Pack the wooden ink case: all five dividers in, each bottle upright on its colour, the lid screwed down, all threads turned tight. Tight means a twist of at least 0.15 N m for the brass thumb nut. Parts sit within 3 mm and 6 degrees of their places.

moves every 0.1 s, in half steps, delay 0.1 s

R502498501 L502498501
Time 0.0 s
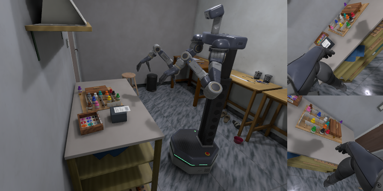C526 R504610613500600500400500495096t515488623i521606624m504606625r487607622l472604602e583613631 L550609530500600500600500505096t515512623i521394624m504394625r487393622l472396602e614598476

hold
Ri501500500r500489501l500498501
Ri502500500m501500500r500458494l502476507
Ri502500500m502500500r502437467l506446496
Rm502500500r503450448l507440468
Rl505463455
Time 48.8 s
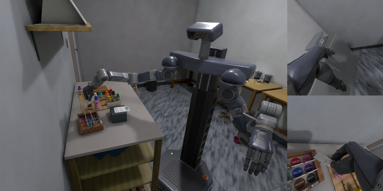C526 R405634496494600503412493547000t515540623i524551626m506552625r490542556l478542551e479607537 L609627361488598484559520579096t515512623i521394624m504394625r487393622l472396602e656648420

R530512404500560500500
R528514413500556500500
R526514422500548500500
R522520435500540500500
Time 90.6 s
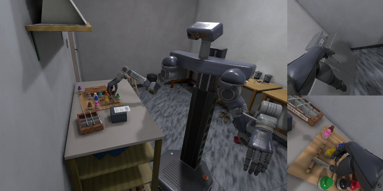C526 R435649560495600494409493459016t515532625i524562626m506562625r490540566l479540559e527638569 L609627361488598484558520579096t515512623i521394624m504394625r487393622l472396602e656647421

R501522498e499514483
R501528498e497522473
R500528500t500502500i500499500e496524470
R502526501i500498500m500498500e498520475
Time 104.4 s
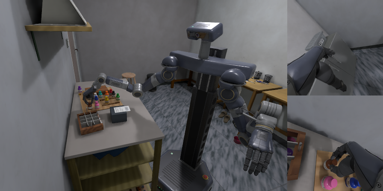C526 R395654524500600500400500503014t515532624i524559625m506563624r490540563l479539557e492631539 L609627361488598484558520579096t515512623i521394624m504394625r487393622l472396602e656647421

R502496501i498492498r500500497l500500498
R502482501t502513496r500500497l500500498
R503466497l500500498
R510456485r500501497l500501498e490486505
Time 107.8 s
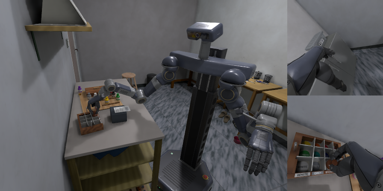C526 R416651485496600499400496503013t515532624i524558626m506562625r490543556l478542551e497640528 L610627361488598484558520579096t515512623i521394624m504394625r487393622l472396602e656647420

hold
R502500501
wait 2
Rt501512496i499493497m500494497
Rt500509497i499495498m500495498
Rt500503499i500498499m500498499
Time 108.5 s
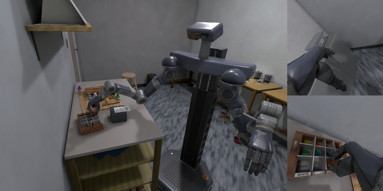C526 R416652485496600499400496503013t515532624i524558626m506562625r490543556l478542551e498640528 L610627361488598484558520579096t515512623i521394624m504394625r487393622l472396602e656647420

R500498500t500499500i500501500m500501500
Rt500498500i500502500m500502500
R502498501t500497500i499504500m500504500
Rt500497500i499504500m500504500
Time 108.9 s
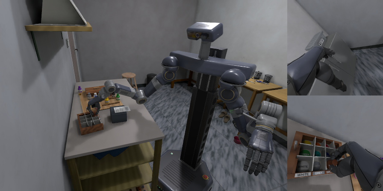C526 R416652484497600499400497503017t515530624i524560626m506564625r490543556l478542551e498640528 L610627361488598484558520579096t515512623i521394624m504394625r487393622l472396602e656647420

Ri500504500
R502494501i500504500m500500501r500499502l500499501
R500476503500498500500m500499500r500498506l501498505
R501458508500496500500m500499500r500499504l500499504e481480510
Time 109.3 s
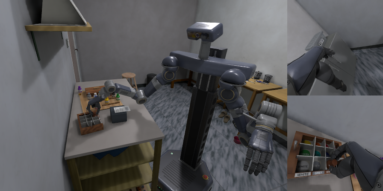C526 R416651485497600499400497503023t515528624i524565626m506567625r490542557l478541552e497639528 L610627361488598484558520579096t515512623i521394624m504394625r487393622l472396602e656647420

R497454534500486500500r500497504l500499503
R490462563500472500500t500496500i500504500m500504500r500498504l500499504
R485478590501460498500m500505500l501499504
R484492608503452497500t500496500m500504500
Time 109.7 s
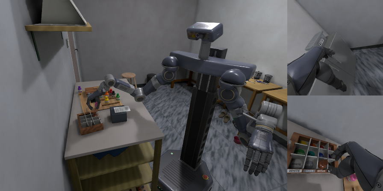C526 R414643494497600499401497487027t515526624i523568626m506568625r490539563l478539557e496636536 L610627361488598484558520579096t515512623i521394624m504394625r487393622l472396602e656648420

R483498615501450496500r500501502
R482500612501450498500l500500501
R486502596502456501500
R490504579502462501500
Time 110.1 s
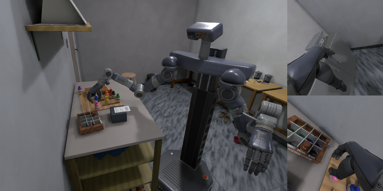C526 R410643518499600499412499453032t515523624i523570626m506571625r490540566l479539559e496632547 L609627361488598484558520579096t515512623i521394624m504394625r487393622l472396602e656647420

R494510556501474498500
R495516536501484498500
R498512517
R502504504502498501500
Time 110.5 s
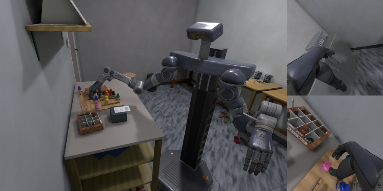C526 R408646529500600500422500438032t515523624i523570626m506571625r490540566l478539560e495629550 L609627361488598484558520579096t515512623i521394624m504394625r487393622l472396602e656647420

hold
hold
hold
hold
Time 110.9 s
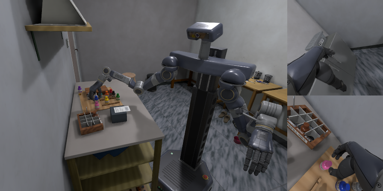C526 R408646529500600500422500438032t515523624i523570626m506571625r490540566l478539560e495629550 L609627361488598484558520579096t515512623i521394624m504394625r487393622l472396602e656647420

R501498498
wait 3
R503506500
R504516498i500499500
R503526500t501506499i500497499m500498499l501500499
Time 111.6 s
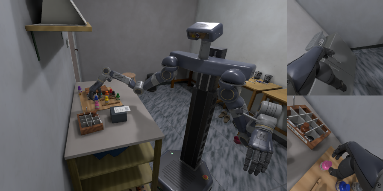C526 R408647528500600500422500438032t515523624i523570626m506571625r490540566l478539560e496630549 L609627361488598484558520579096t515512623i521394624m504394625r487393622l472396602e656647420

R503530500t500503500i500496500m500497500l501500500e511510502
R503524500t500504500i500495500m500496500
R502516501t500502501m500496501
R502508501t500503500i500495500m500496500
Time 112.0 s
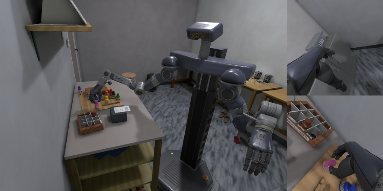C526 R409653528500600500422500438024t515527624i524565625m506567625r490540566l479539560e498632549 L609627361488598484558520579096t515512623i521394624m504394625r487393622l472396602e656647421

Rt500504500i500495500m500495500
Rt500504500i500495500m500495500
Rt500504500i500495500m500495500
Rt500499500m500500499
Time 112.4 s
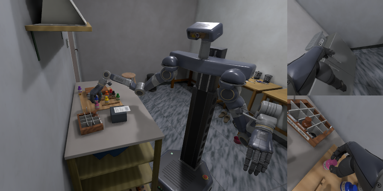C526 R409654528500600500422500438016t515530625i524560626m506562626r490540566l479539560e498632549 L609627361488598484558520579096t515512623i521394624m504394625r487393622l472396602e656647421

Rt500508498i499497499m500497499r500500499l500500499
Rt501516495i499494497m500494497r500500497l500500497
hold
R502494501i499493498m500493498r500500497l501500497
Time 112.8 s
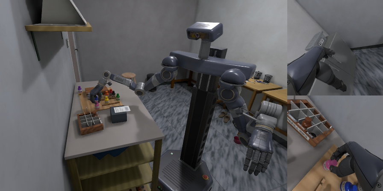C526 R409654528500600500422500438013t515532624i524559625m506562625r490540563l479539557e498632549 L609627361488598484558520579096t515512623i521394624m504394625r487393622l472396602e656647421

R501480498m499492497r500500497l501501497
R500462494500502500500
R493448478500506500500r500500497l500500498
R487440460500510500500t502514496l500500498
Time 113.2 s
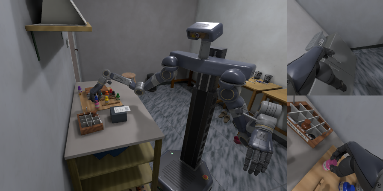C526 R408648527500600500421500439013t515532624i524558626m506561625r490540561l479540554e495629549 L609627361488598484558520579096t515512623i521394624m504394625r487393622l472396602e656647421

R480434438499512502500m500493497r500501497l500500498
R475430422500516500500
R469432407500522500500
R466440399500524500500r499501499l500501499
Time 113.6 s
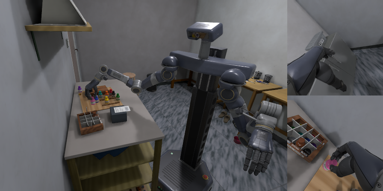C526 R403634513500600500415500448013t515532624i524558626m506561625r491541558l479540552e486621542 L609627361488598484558520579096t515512623i521394624m504394625r487393622l472396602e656647421

R464466395499524502500e461458445
R466496402499524502500
R473526424500518500500i498493497m500492497r500501499l500501499
R482546447500512500500t502517495i498492497
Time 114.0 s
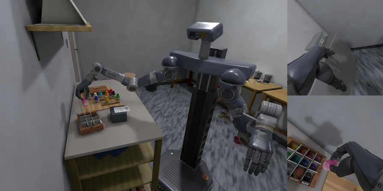C526 R395630490500600500407500464013t515532624i524558626m506561625r490542557l478541552e480615530 L609627361488598484558520579096t515512623i521394624m504394625r487393622l472396602e656647421

R491550471499508502500t502519494i498491497m500491496r500501499
R498542487t502517494i499492497r500501499
R501522496t502513496i499493497m500493497
hold
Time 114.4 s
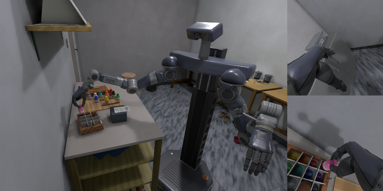C526 R393640485500600500405500468012t515532624i524558625m506561625r490543556l478542551e481618527 L609627361488598484558520579096t515512623i521394624m504394625r487393622l472396602e656647421

hold
hold
hold
hold
R502498504
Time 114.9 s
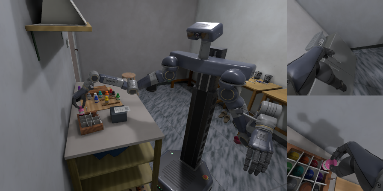C526 R393640484500600500405500468013t515532624i524558625m506561625r490543556l478542551e482618527 L609627361488598484558520579096t515512623i521394624m504394625r487393622l472396602e656647421

hold
hold
hold
R503504500503502505500
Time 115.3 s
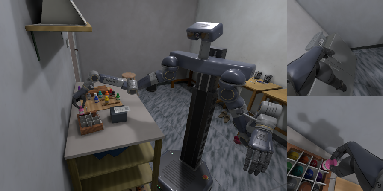C526 R393640485500600500405500468013t515532624i524558625m506561625r490543556l478542551e482618527 L609627361488598484558520579096t515512623i521394624m504394625r487393622l472396602e656647421

R503510497506502508500
R504516498
R503518500
R502526501
